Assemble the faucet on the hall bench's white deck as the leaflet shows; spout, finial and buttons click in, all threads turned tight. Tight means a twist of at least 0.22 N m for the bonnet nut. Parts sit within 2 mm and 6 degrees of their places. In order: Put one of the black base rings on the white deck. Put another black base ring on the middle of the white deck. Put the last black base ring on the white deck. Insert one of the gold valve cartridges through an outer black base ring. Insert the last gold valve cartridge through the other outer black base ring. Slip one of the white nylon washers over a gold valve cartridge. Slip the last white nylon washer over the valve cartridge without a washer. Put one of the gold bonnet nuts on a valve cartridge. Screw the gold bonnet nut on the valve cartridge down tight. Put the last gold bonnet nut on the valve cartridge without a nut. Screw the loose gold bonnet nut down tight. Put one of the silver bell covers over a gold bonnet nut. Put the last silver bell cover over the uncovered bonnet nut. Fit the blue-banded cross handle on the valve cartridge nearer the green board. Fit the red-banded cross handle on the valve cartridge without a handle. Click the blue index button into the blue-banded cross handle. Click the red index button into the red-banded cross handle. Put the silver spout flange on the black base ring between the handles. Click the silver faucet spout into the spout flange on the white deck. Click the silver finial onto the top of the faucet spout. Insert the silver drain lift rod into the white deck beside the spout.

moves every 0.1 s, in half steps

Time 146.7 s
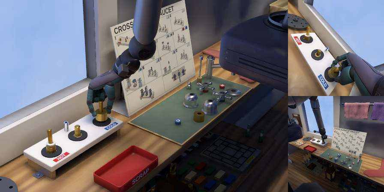C528 R470663531497600491402499521010t500530624i529564626m506545569r490541562l478541556e511526520

Rt513505499i491495498
Rt514507498i491494498
Rt514508498i492493498
Rt512510497i494491498
Rt509511497i496491498
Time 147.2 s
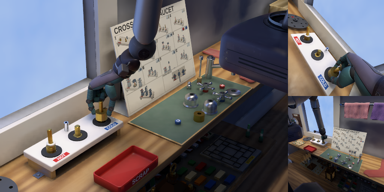C528 R470663531497600491402499521018t514524625i516569626m506545569r490541562l478541556e511526520

Rt504499500i497502500
Rt502496500i498505500
Rt500496500i500505500
Rt493498500i507502500
Rt485503500i515497500
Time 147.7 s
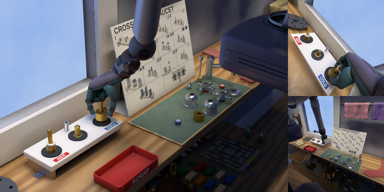C528 R470663531497600491402499522024t512520625i518574626m506545569r490541562l478541556e511526520

Rt480508500i518492500
Rt485510499i513491499
Rt495510499i505491499
Rt504511499i497490498
Rt509511500i494489498
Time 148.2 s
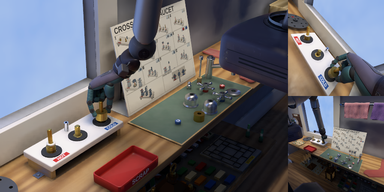C528 R470663531497600491402499522006t497532624i533562625m506545569r490541562l478541556e511526520

Rt509506500i494493498
Rt509505500
Rt511505500i494495498
Rt512505499i493495498
Rt513505499i492495498
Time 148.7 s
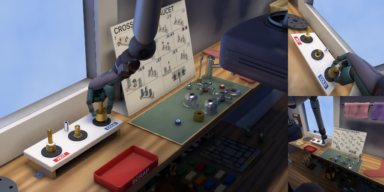C528 R470663531497600491402499521012t502529624i528565626m506545569r490541562l478541556e511526520

R502502498t514506498i491494498
Rt513508498i491493498
Rt513509498i492492498
Rt511511497
Rt506500500i497501500
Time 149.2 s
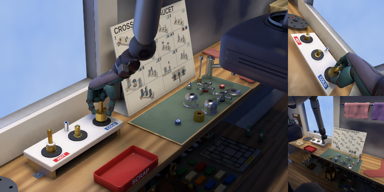C528 R470663531497600492402499522018t514524625i516569626m506545569r490541562l478541556e511527520

Rt503497499i498504500
Rt502496500i499505500
Rt496497499i504503499
Rt487500500i512499500
Rt481506500i518494500
